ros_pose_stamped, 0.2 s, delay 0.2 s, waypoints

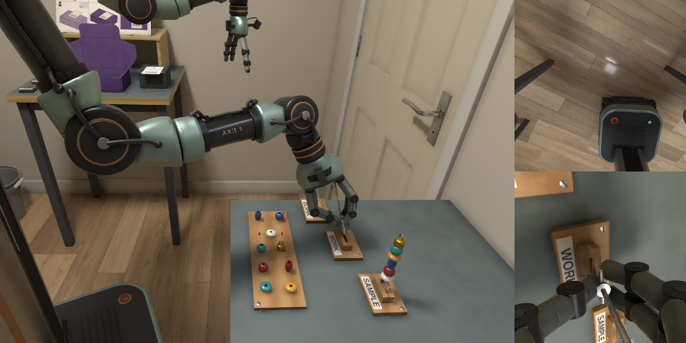R 572 -444 67, 35 -36 -86, 81 -34 47, 0, tips 0 -8 144, 12 8 146, -12 8 146. L 657 237 208, 0 0 -100, 0 -100 0, 126, tips 0 75 145, 12 -74 147, -12 -74 147. Base. Camera 154 -836 502, 42 74 -52, 88 -46 4
right_pose: {position: {x: 0.5720, y: -0.4439, z: 0.0666}, orientation: {x: 0.816, y: 0.515, z: 0.054, w: 0.256}}
right_gripper: {position: 0.0000}
right_thumb: {thumb_x: 0.0000, thumb_y: -0.0076, thumb_z: 0.1442}
right_index: {index_x: 0.0115, index_y: 0.0077, index_z: 0.1458}
right_middle: {middle_x: -0.0115, middle_y: 0.0077, middle_z: 0.1460}
left_pose: {position: {x: 0.6566, y: 0.2368, z: 0.2079}, orientation: {x: -1.000, y: 0.000, z: 0.001, w: 0.001}}
left_gripper: {position: 0.1261}
left_thumb: {thumb_x: 0.0000, thumb_y: 0.0751, thumb_z: 0.1454}
left_index: {index_x: 0.0115, index_y: -0.0741, index_z: 0.1465}
left_middle: {middle_x: -0.0115, middle_y: -0.0741, middle_z: 0.1465}
base: {forward: 0.0000, left: 0.0000, turn_left: 0.000}

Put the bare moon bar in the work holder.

right_pose: {position: {x: 0.5700, y: -0.4519, z: 0.0646}, orientation: {x: 0.813, y: 0.513, z: 0.056, w: 0.270}}
right_thumb: {thumb_x: 0.0000, thumb_y: 0.0104, thumb_z: 0.1342}
right_index: {index_x: 0.0115, index_y: -0.0072, index_z: 0.1389}
right_middle: {middle_x: -0.0115, middle_y: -0.0083, middle_z: 0.1380}
left_pose: {position: {x: 0.6563, y: 0.2377, z: 0.2077}, orientation: {x: -1.000, y: 0.000, z: 0.001, w: 0.001}}
base: {forward: -0.0004, left: 0.0010, turn_left: 0.000}
